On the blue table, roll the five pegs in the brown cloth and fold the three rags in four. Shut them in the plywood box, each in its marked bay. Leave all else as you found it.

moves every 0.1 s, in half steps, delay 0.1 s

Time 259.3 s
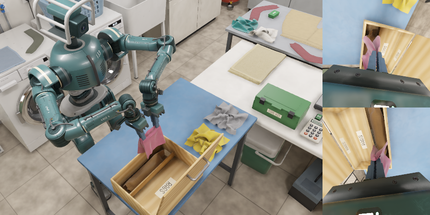C545 R470758454522597489428524565003e390717430 L486758472514597478572475435004e500699556

hold
hold
hold
hold
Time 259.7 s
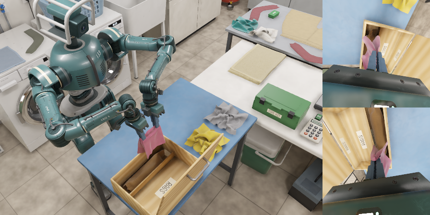C545 R470758454522597489428524565003e390717430 L486758472514597478572475435004e500699556

hold
hold
hold
hold
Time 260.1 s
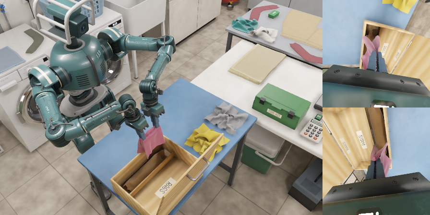C545 R470758454522597489428524565003e390717430 L486758472514597478572475435004e500699556

hold
R506500496 L506500496
R512502489499500497500 L512502489497498497500
R524502479496500494500 L522504478496498494500
R534504469492498491500 L534506469494500492500
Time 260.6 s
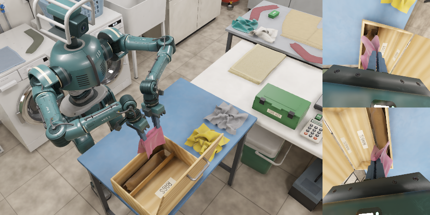C545 R472758452523597488428525565003e391717430 L488758471515596477572474436004e500699555

R543504460491498490500 L543506460491500490500
R549506455489500488500 L549508455489500490500
R552506454489500488500 L552506452489500488500
R552506454489500488500 L552506452489500488500e489504477
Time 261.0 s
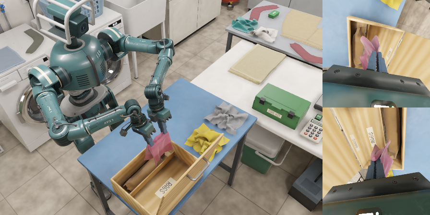C545 R481760444530594482430534563003e393718432 L497759462521593472570465438004e499702552

R550506454487500487500 L550508454489500488500
R552508454488500485500 L550510454489500488500
R548516457488500485500 L547518455489500488500
R546524459487500487500 L546526457487500487500
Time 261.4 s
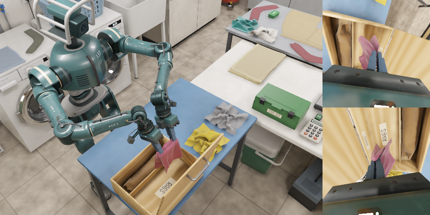C545 R492761435538589475433545560003e397719434 L507761453529589465567455440004e497704547

R543532460487500487500 L543534462487500487500
R542536464490500486500e513518513 L540538463487500487500
R538540464490500486500e513514511 L539540465489500488500
R537544466489500488500e516520516 L537542466489500488500
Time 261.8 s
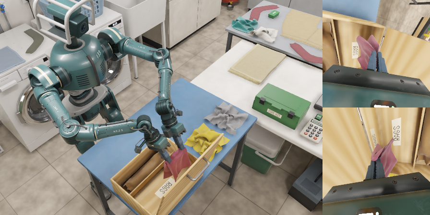C545 R501768427546583469438555556003e400722437 L517768445537583458562445445004e494710542

R531548471489500490500 L533548471489500490500
R527550476491500490500 L527550476491498490500
R522548480492500491500 L521550482494498494500
R518544485 L516544484496500494500
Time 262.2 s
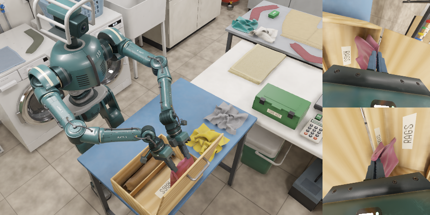C545 R507778421552578463442563552003e404727441 L523778439543577453558437449004e491717538

R510532489497500497500 L511532491
R506520494 L506522494497500497500
R503510499 L503508497
hold
